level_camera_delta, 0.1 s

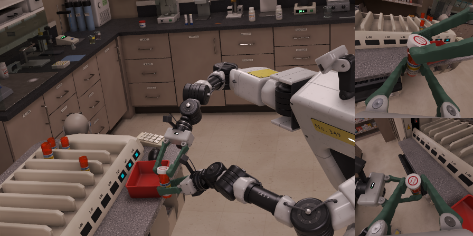R -148 845 1542, -46 54 -71, -84 0 54, 39. L -150 912 1542, -75 39 53, 58 0 82, 31. Camera 1030, -5 39 92, 99 12 0

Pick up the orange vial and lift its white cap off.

R500501499510500494461 L501500501500500500469
